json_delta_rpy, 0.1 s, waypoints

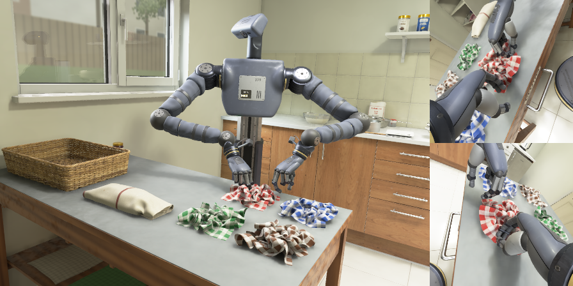R 411 -3 13, 0 12 -99, 85 52 7, 0, tips 16 45 120, 22 57 123, 6 57 122, -10 40 61, -21 40 55. L 430 149 35, -3 6 -100, -44 89 7, 32, tips 15 -23 124, 24 -70 126, 6 -70 125, -10 -40 66, -21 -39 60. Base. Camera 1678 -6 463, -97 -10 -21, -11 99 4

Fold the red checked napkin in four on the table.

{"right": {"position": {"x": 0.6, "y": -0.1, "z": 0.4}, "rotation": {"roll": 0.4, "pitch": 0.0, "yaw": 0.1}, "grip": 0.09, "thumb": {"thumb_x": -1.5, "thumb_y": -9.4, "thumb_z": 3.4}, "index": {"index_x": 1.0, "index_y": 0.8, "index_z": 0.9}, "middle": {"middle_x": 1.0, "middle_y": 2.4, "middle_z": 2.3}, "ring": {"ring_x": -0.4, "ring_y": 1.6, "ring_z": -1.7}, "little": {"little_x": -0.4, "little_y": 0.5, "little_z": -0.4}}, "left": {"position": {"x": 0.7, "y": 0.6, "z": -1.0}, "rotation": {"roll": -0.5, "pitch": -0.5, "yaw": 0.0}, "grip": 0.33, "thumb": {"thumb_x": 0.0, "thumb_y": -0.1, "thumb_z": 0.0}, "index": {"index_x": 0.0, "index_y": -0.1, "index_z": 0.0}, "middle": {"middle_x": 0.1, "middle_y": -0.6, "middle_z": -0.4}, "ring": {"ring_x": 0.0, "ring_y": 0.0, "ring_z": 0.2}, "little": {"little_x": 0.7, "little_y": 0.0, "little_z": -0.8}}}
